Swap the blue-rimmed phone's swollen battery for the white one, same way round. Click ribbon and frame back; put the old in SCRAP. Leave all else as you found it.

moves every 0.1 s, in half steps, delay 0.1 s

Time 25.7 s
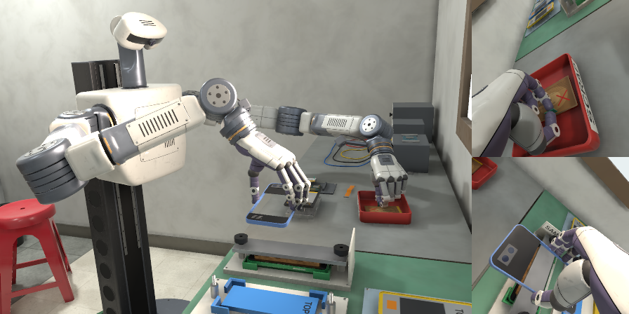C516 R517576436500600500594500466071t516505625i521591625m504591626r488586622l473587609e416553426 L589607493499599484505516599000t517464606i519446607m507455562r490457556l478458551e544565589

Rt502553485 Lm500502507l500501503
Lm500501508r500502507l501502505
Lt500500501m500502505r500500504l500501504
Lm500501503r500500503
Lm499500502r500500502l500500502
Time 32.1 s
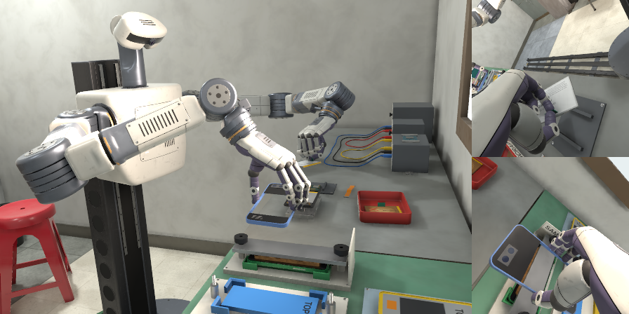C516 R517576436500600500594500466071t515505624i521591626m504591626r488586622l473587609e416553426 L552588541500598480580512558000t517462606i519450608m507456563r490459557l479460552e540558633

L479500461500430504500
L479500461500430504500
L482502462500432504500r500499499l500499500
L482500462500432504500e495480512
L483500463500430504500e500480500
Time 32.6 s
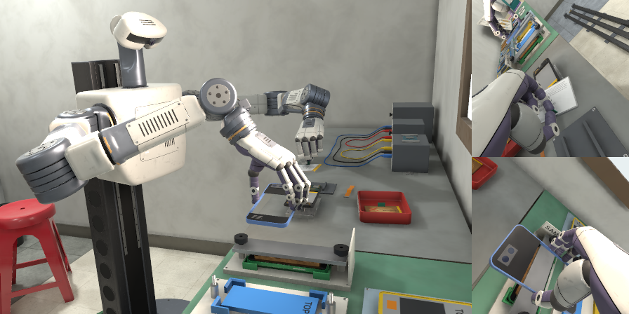C516 R517576436500600500594500466071t515505624i521591626m504591626r488586622l473587609e416553426 L547589531507598484532513594000t517462606i519450608m507455563r490458556l478458551e537555639

L482500462499428505500
L482500462499432505500
L482500462497432506500
L482500462496430505500
L483498459496428505500
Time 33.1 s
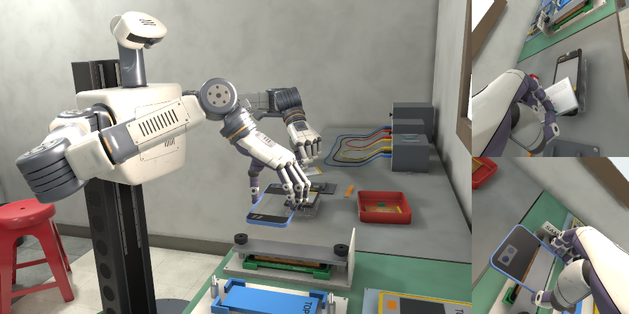C516 R517576436500600500594500466071t515505624i521591626m504591626r488586622l473587609e416553426 L543589522511599488472514595000t517462606i519450608m507455563r490457556l478458551e540554633

L482498457496428505500
L482498457495428503500e527496396
L481500456497430502500
L480500454497430502500
L477506449497430502500
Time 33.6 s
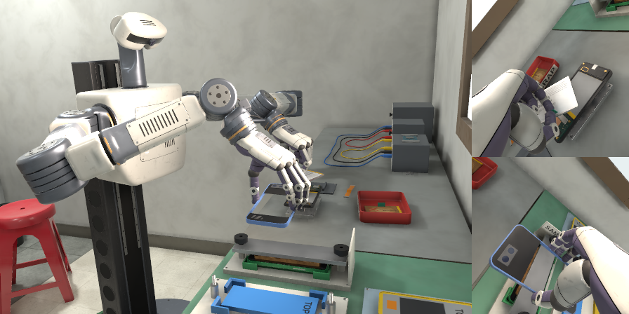C516 R517576436500600500594500466071t515505624i521591626m504591626r488586622l473587609e416553426 L538588511514599492422516560000t517462606i519450608m507455563r490457556l478458551e546554606

L477512449496432500500e493506362
L480524458497446499500e487494387
L488528472498462501500e488490428
L495520487500480500500e494496466
Le499494487
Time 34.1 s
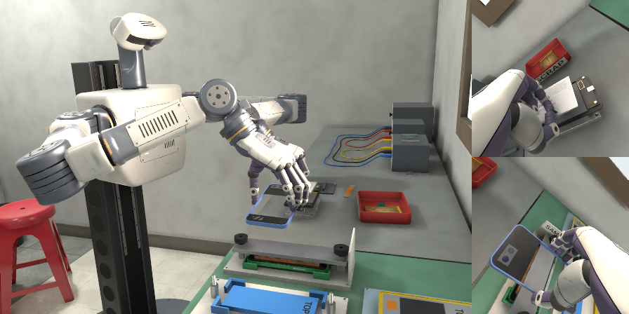C516 R517576436500600500594500466071t515505624i521591626m504591626r488586622l473587609e416552426 L534593502516599496404517523000t517462606i519450608m507455563r490457556l478458551e544553582

hold
hold
hold
hold
L500512500e500500500
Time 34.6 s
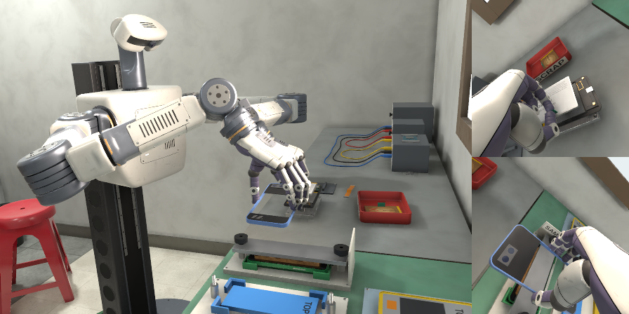C516 R517576436500600500594500466071t515505624i521591626m504591626r488586622l473587609e417554426 L534593502516599496404517523000t517462606i519450608m507455563r490457556l478458551e544553581

L502522499499500503500e501496502
L502522499e501492502
L500516500e500492500
L498512501e500496500
L498510501
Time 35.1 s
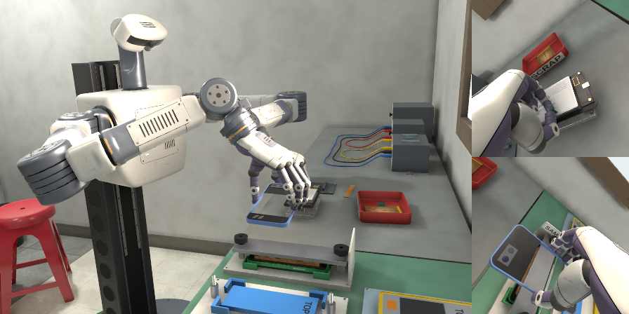C516 R517576436500600500594500466071t515505624i521591626m504591626r488586622l473587609e417554426 L534598502515599496404516523000t517462606i519450608m507455563r490457556l478458551e544552582

L500506500
hold
L500502500
hold
Lt503491495
Lt502495498i501504498
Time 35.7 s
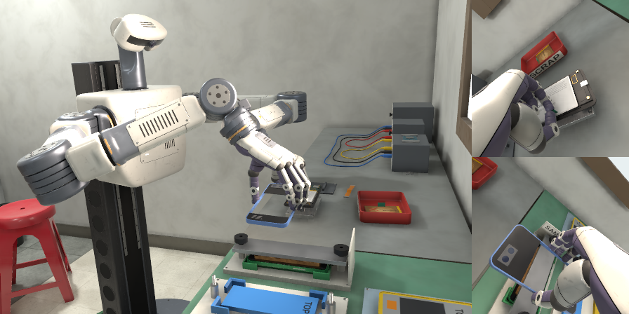C516 R517576436500600500594500466071t515505624i521591626m504591626r488586622l473587609e417554426 L534599502515599496404516523000t517462606i519450608m507455563r490457556l478458551e544552582

Lt499500500i500501500
Lt500502500i500498500
Lt500505500i499496500
Lt500507500i499490500m500500502r500501502l500501501
Lt500504500m500501507r500503503l500500503
Lt501500500i499495500m500502507r500502506l500501504
Lm499501507r500501504l501503504
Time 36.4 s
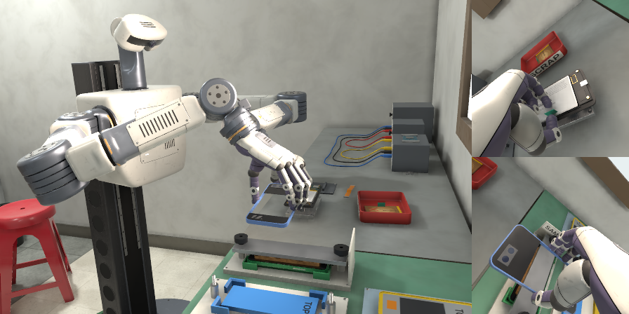C516 R517576436500600500594500466071t515505624i521591626m504591626r488586622l473587609e417554426 L534599502515599496404516523005t517468606i518440608m507456569r490460559l478459554e544552582

Lt500498500m499500505r500500503l501502505
Lm500500502r500500502
Li500501500m500500502r500500502
Lr500500502l500500502
Lr500500502
L500498500t500504500i500497499r500500502
L501482502
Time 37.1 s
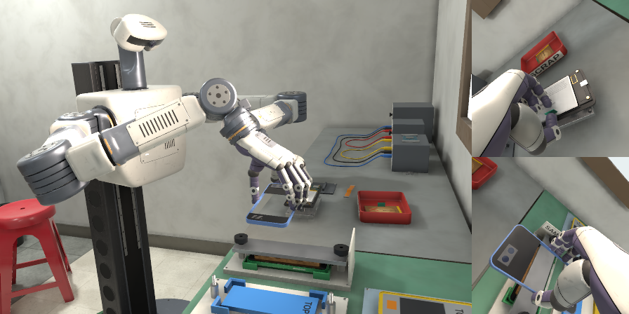C516 R517576436500600500594500466071t515505624i521591626m504591626r488586622l473587609e417554426 L534599502515599496404516523002t517466606i518440608m506457574r490460565l478461560e544552582

L507464505t500503500
L534454522502504503500
L563454540501506506500
L586468556502508508500e511480602
L595486563502510511500
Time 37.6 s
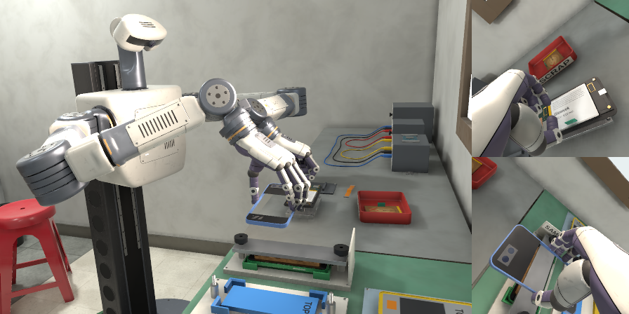C516 R517576436500600500594500466071t515505624i521591626m504591626r488586622l473587609e417554426 L543590507513599496404513526007t517469606i518437607m506457574r490460566l478461560e546548595

L600496564503512512500
L600500564503512512500
L597508563504512511500
L596518562504512511500e488506567
L580542550503510510500
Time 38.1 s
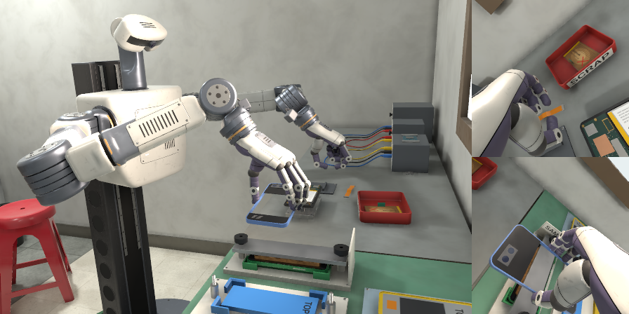C516 R517576436500600500594500466071t515505624i521591626m504591626r488586622l473587609e417554426 L568590524501600499407502536007t517469606i518437607m506457574r490460566l478461560e545549618

L563564540502508508500
L535568524
L515554510501502502500
L503528501
L500510500
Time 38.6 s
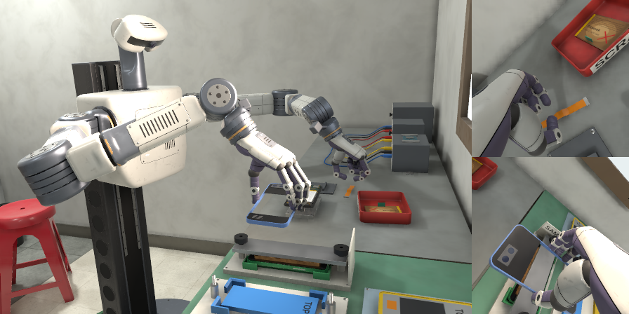C516 R517576436500600500594500466071t515505624i521591626m504591626r488586622l473587609e417554426 L579603531496600501409496541007t517469606i518437607m506457574r490460566l478461560e544555623

hold
hold
L497512499
L497524499502500499500
L499528498
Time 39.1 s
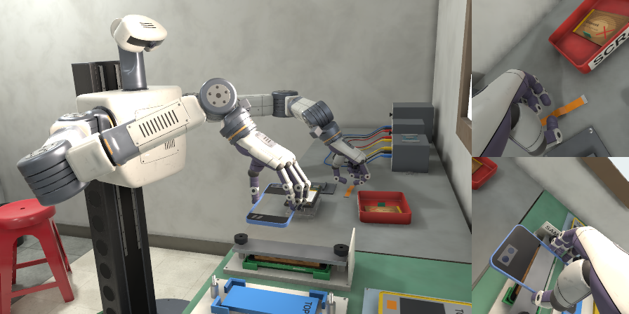C516 R517576436500600500594500466071t515505624i521591626m504591626r488586622l473587609e417554426 L578606531497600501409496541007t517469606i518437607m506457574r490460566l478461560e544556623

L502520499
L500510500
hold
hold
hold
Lt500495500i500504500
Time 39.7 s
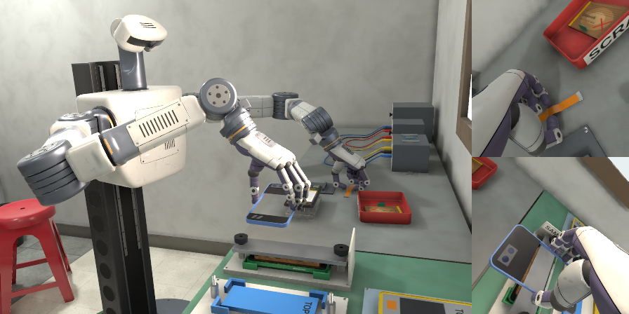C516 R517576436500600500594500466071t515505624i521591626m504591626r488586622l473587609e417554426 L578609531497600502409496541007t517469606i518437607m506457574r490460566l478461560e544557623

hold
Li500504500
Li500504500
Lt500499500i500504500
Lt500504500i500505500
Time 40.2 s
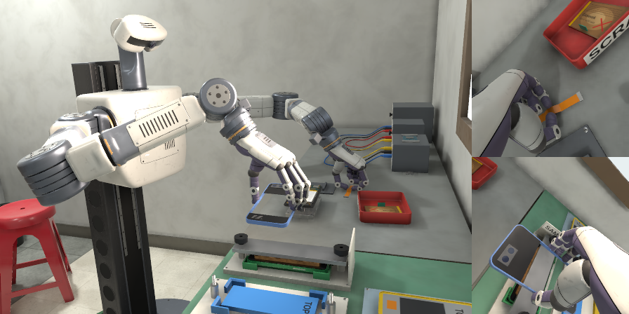C516 R517576436500600500594500466071t515505624i521591626m504591626r488586622l473587609e417554426 L578609531497600502409496541000t517465606i518442608m506457574r490460566l478461560e544557623

Lt501500499i501502499l501500499
Rt504553485i499466496m500482496 Lt501498498m500500498r500499498l501500498
Lt501495498i501502498l500500497
Li500503499m500500497r500500498
Lr500500498
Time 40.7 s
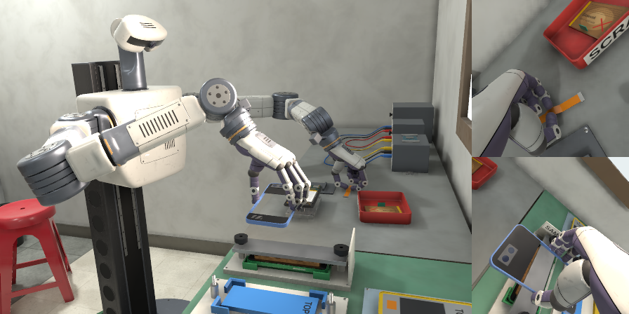C516 R517576436500600500594500466071t516505625i521591625m504591625r488586622l473587609e417554426 L578609531497600502409496541000t518465606i519444607m506457572r490459564l479461557e544557623

Lt500497499l500499499
Lm500500499
L500500500
L500488500
L500468500
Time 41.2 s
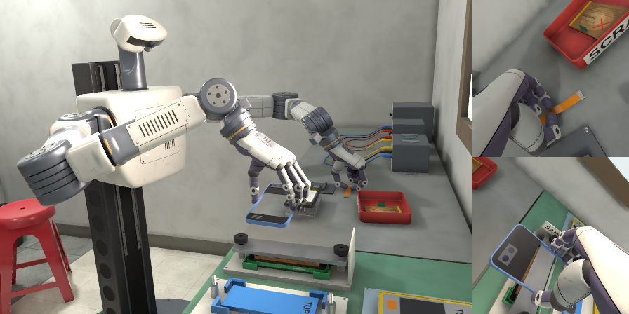C516 R517576436500600500594500466071t516505625i521591625m504591625r488586622l473587609e417554426 L578608531497600502409496541000t517465606i519444607m506457570r490459562l478460556e544556623

L495436496e502470496
L488414488500496500500e504460486
L466414466500494500500e508462463
L444434447502494499500e511468443
Rt502553485 L425464431502494499500
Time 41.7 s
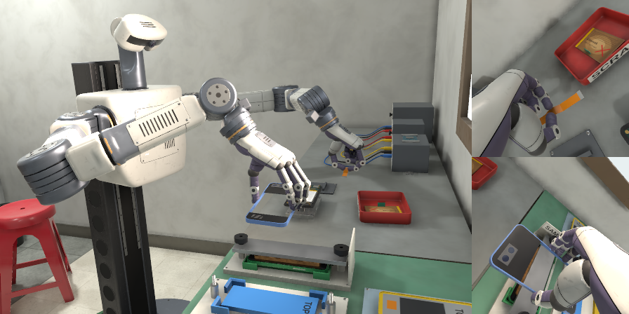C516 R517576436500600500594500466071t516505625i521591625m504591625r488586622l473587609e417554426 L572590525497600502407497538000t517465606i519444607m506457570r490459562l478460556e545548617

L418488423501492497500
L416498420501492497500
L414502421502492499500
L418510423500492500500e495496401
L425520431500494500500e491500410
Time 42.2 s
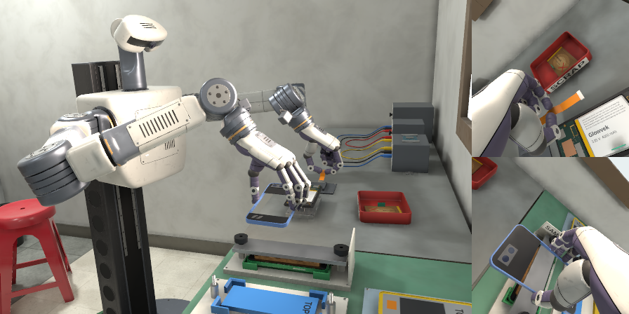C516 R517576436500600500594500466071t516505625i521591625m504591625r488586622l473587609e417554426 L551589505499600502405498531000t517465606i519444607m506457570r490459562l478460556e546547593

L449532453e492508440
L476538479e495516468
L494526494e498514489
Le500506500
hold
